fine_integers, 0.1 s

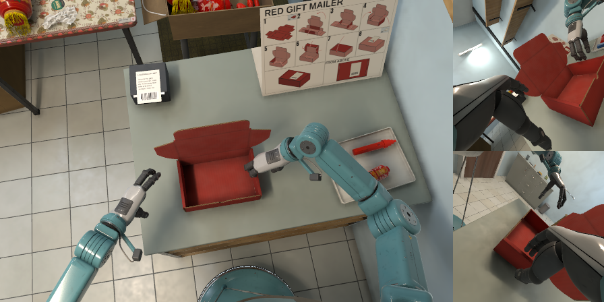R 484 -107 892, 0 0 -100, 4 100 0, 42, tips 15 19 125, 21 75 126, 4 75 125. L 466 222 937, 28 -32 -91, -81 42 -40, 96, tips 15 12 123, 22 -106 124, 4 -106 126. Base. Camera 235 53 1952, 30 -6 -95, -18 -98 0
48412,-10741,89237,554,31371,4,4166,1484,1868,12455,2083,7547,12552,387,7521,12513,46607,22241,93722,-15140,25761,-6541,9600,1500,1233,12294,2151,-10596,12384,396,-10643,12550,0,0,0

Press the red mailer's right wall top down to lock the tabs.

48075,-11171,88482,259,31366,-5,4200,1495,1910,12370,2087,7555,12551,382,7571,12515,46615,22247,93712,-15142,25760,-6534,9600,1486,1230,12294,2152,-10652,12425,459,-10573,12553,-27,14,1
